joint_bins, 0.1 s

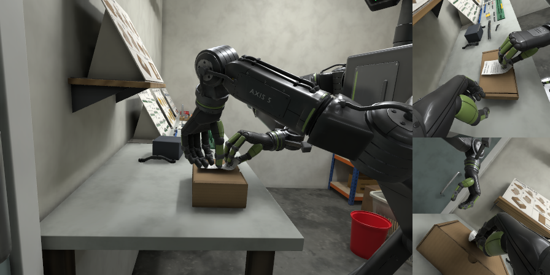R joints 79 28 -120 125 -23 -88 111, 467 -18 942, 69 18 -70, 68 18 71, 0, tips 15 44 123, 21 53 125, 4 52 124, -13 50 121, -28 51 109. L joints 66 27 -49 78 79 -90 -17, 531 113 979, -24 7 -97, -46 87 18, 24, tips 15 -28 124, 21 -67 125, 4 -66 125, -13 -67 122, -27 -69 109. Torso joints 432. Base. Camera 592 681 1144, -7 -98 -19, -100 6 5

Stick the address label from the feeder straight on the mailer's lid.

129 130 127 128 126 134 129 0 128 128 128 128 128 128 128 128 128 128 128 128 128 128 128 128 128 128 128 128 128 128 63 128 128 128 128 128 128 128 128 128 128 128 128 128 128 128 128 128 128 128
